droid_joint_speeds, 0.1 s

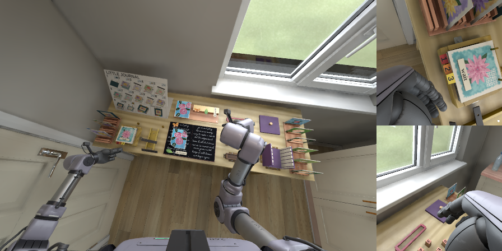R joints 4 -11 138 138 102 -118, 455 -232 1152, 42 8 -90, 18 -98 0, 96, tips 15 -12 123, 26 105 124, 5 106 125, -16 106 122, -40 102 103. L joints -23 50 97 71 -51 95, 363 432 930, 34 -83 -45, -12 -51 85, 25, tips 15 -27 124, 22 -67 126, 5 -67 125, -11 -40 66, -27 -38 60. Torso joints 715. Base. Camera 216 1 1722, 37 0 -93, 1 -100 0

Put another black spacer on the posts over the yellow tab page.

[0.00, 0.01, 0.00, 0.00, 0.00, 0.00, 0.00, 0.000, 0.000, 0.000, 0.000, 0.000, 0.000, 0.000, 0.000, 0.000, 0.000, 0.000, 0.000, 0.000, 0.000, 0.000, -0.04, -0.07, 0.38, -0.62, -0.12, -0.43, 0.74, 0.000, 0.000, 0.000, 0.000, 0.000, 0.000, 0.000, 0.000, 0.000, 0.000, 0.000, 0.000, 0.000, 0.000, 0.000, 0.000, 0.000, 0.000, 0.00]
